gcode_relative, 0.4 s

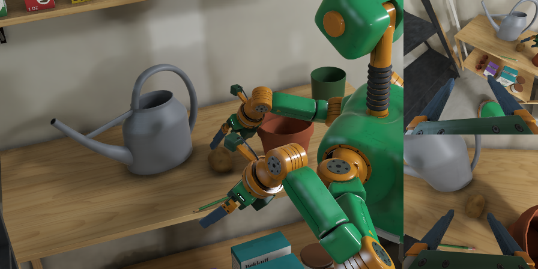R 521 -229 112, 57 -18 -80, -53 -82 -19, 80. L 267 271 327, 67 -15 -73, -15 -99 6, 80. Camera -239 1122 1110, 45 -72 -53, -87 -48 -9

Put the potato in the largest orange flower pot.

T1 G91 G1 X6.4 Y-5.4 Z-21.6 A2.1 B3.1 C-7.0 S80.0
